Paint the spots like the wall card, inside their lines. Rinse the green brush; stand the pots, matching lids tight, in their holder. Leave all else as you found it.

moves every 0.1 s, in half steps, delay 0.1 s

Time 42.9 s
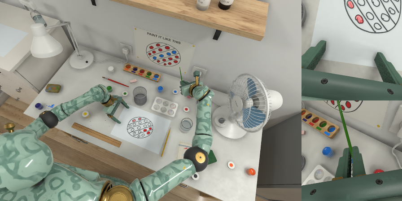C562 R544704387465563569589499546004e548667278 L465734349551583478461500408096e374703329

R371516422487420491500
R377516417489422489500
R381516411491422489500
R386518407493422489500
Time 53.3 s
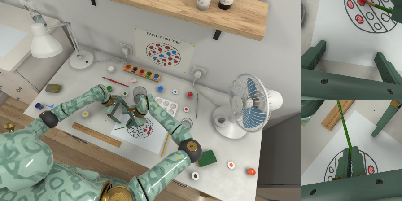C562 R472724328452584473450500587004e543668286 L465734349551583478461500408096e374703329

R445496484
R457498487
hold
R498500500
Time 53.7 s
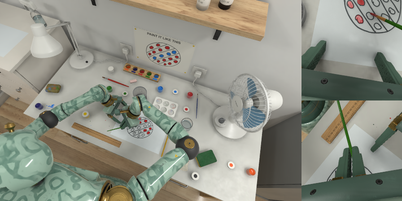C562 R464723325453584473450500587004e541669289 L465734349551583478461500408096e374703329

R500500500
R500500500
R502506500
R502514500
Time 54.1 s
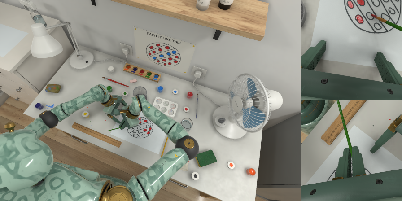C562 R463723325452584473450500587004e541669288 L465734349551583478461500408096e374703329

R502510500
R502502498
R498500496
R494500496
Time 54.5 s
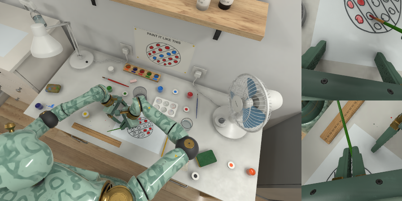C562 R464725325452584473450500587004e541669288 L465734349551583478461500408096e374703329

R494500502
R496500506
R503500508
R508500505
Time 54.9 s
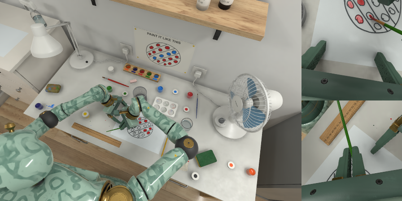C562 R463725326452584473450500587004e540670289 L465734349551583478461500408096e374703329

R510500501
R510500495
R503498492
R497500492
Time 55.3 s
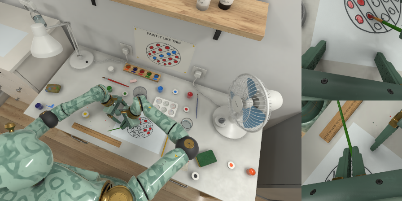C562 R465725325452584473450500587004e541669288 L465734349551583478461500408096e374703329

R492500495
R490500495
R490500499
R490500503
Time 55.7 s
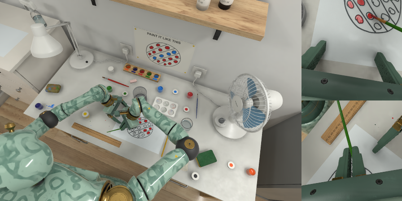C562 R463725324452584473450500587004e541670288 L465734349551583478461500408096e374703329

R494500506
R501500510
R505498510
R509500507
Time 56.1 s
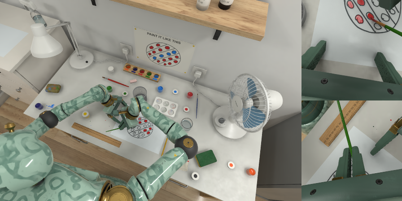C562 R462725326452584473450500587004e540670289 L465734349551583478461500408096e374703329

R510500503
R512500501
R510500497
R506500494
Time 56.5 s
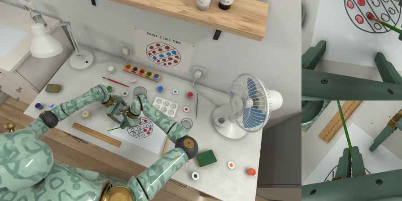C562 R465725326452584473450500587004e541669288 L465734349551583478461500408096e374703329

R499500492
R493498493
R492494495
R494484500500502500500
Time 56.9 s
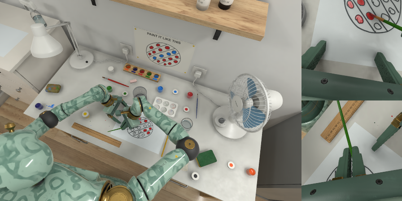C562 R464725325452584473450500587004e541669288 L465734349551583478461500408096e374703329

R507452515498514502500
R527424536496528504500
R553436566497548508500
R571466589497564512500
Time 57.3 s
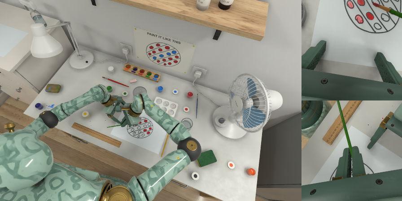C562 R466715329449583477460500592004e543666286 L465734349551583478461500408096e374703329

R586482597499570516500
R594486597501572514500
R600486592503572512500e519502464
R603486588503572512500e516500469
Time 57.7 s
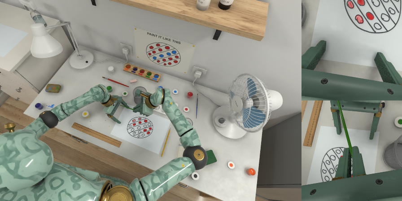C562 R484710349436577505508500600004e548667278 L465734349551583478461500408096e374703329

R609486586507572511500e514504471
R613488583509570511500e510508477
R617488579509572511500e508506479
R620486573511572509500
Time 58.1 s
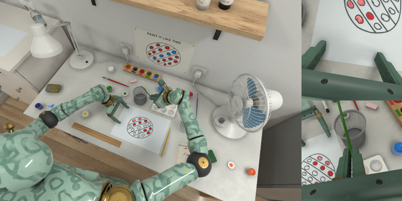C562 R509706369443569544562501578004e551668272 L465734349551583478461500408096e374703329

R626486568513574507500
R629488564513576507500
R631488558514576505500
R620486549514570501500
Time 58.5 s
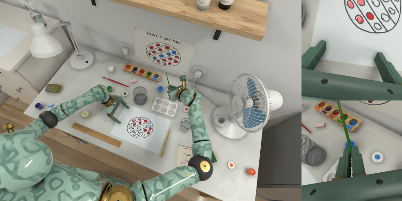C562 R536703384472562574594501534004e551668270 L465734349551583478461500408096e374703329

R575490530510544499500
R525496512504516500500
hold
hold
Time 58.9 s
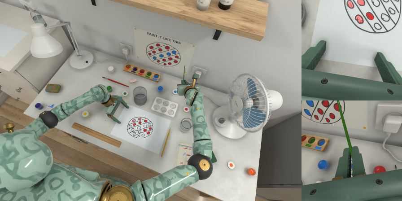C562 R549702389492557582600501509004e551668271 L465734349551583478461500408096e374703329

hold
hold
R500502500
hold
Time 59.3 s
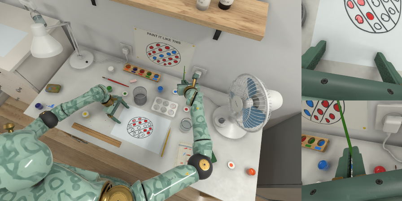C562 R549702389492557582600501509004e551668271 L465734349551583478461500408096e374703329

R498502500
hold
hold
hold
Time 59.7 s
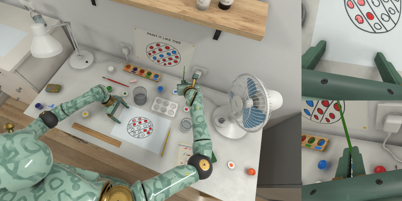C562 R549702389492557582600501509004e551668271 L465734349551583478461500408096e374703329

R550502520
R593508537
R577526530500502500500
R535542513
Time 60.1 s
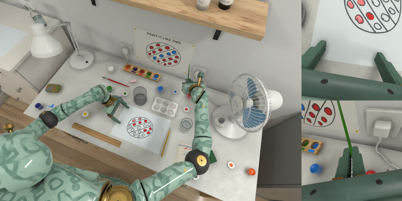C562 R561703394492557581600501509004e547670279 L465734349551583478461500408096e374703329

R512544505
R504544502 L498508500
R500536500
R500528500
